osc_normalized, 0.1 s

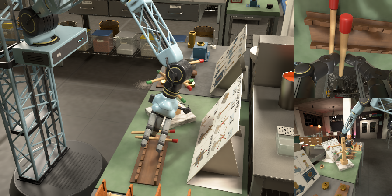R 695 -243 86, -33 -13 -93, 23 -97 6, 6, tips 0 -17 175, 30 115 165, 0 12 178, -30 114 166. Camera 1030 -1271 872, -29 82 -50, 95 32 -2

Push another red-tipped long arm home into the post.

[-0.032, 0.044, 0.073, 0.012, -0.079, 0.079, 1.00, 0.000, 0.019, -0.012, 0.000, -0.018, 0.007, 0.000, -0.024, -0.018, 0.000, -0.019, 0.008]
